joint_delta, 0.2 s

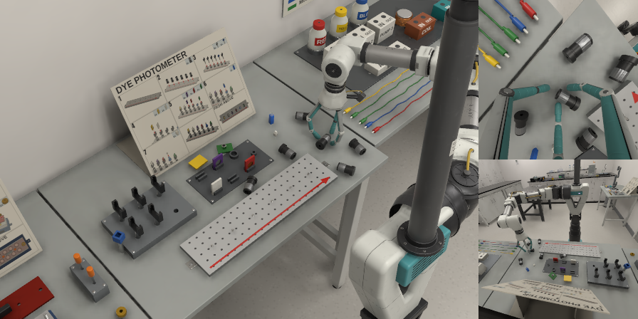R joints 102 65 -105 88 -87 81 98, 556 -372 18, -1 0 -100, -26 97 0, 42, tips 0 -27 199, 24 14 199, -24 14 199. Torso joints 267. Base. Camera -278 704 1406, 51 -43 -75, -65 -76 0

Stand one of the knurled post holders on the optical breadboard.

R500500500500500500500495t500500500i496498500m504498500
